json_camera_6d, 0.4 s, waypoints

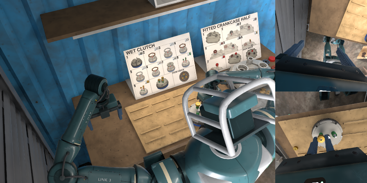R 357 80 1299, 5 68 73, -89 37 -28, 24. L -126 119 983, 6 68 73, 92 -32 22, 110. Base. Camera 1126, -6 -68 -73
{"right": {"position": [0.357, 0.080, 1.299], "rotation": [0.456, 0.633, -0.625, -0.888, 0.366, -0.277], "gripper": 0.024}, "left": {"position": [-0.126, 0.119, 0.983], "rotation": [-0.386, -0.659, 0.646, 0.920, -0.323, 0.221], "gripper": 0.110}, "base": [0.000, 0.000, 0.000]}

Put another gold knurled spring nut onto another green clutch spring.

{"right": {"position": [0.359, 0.081, 1.298], "rotation": [-0.405, 0.685, -0.606, -0.913, -0.261, 0.315], "gripper": 0.015}, "left": {"position": [-0.125, 0.119, 0.983], "rotation": [-0.387, -0.657, 0.647, 0.920, -0.319, 0.227], "gripper": 0.110}, "base": [-0.001, 0.000, 0.000]}
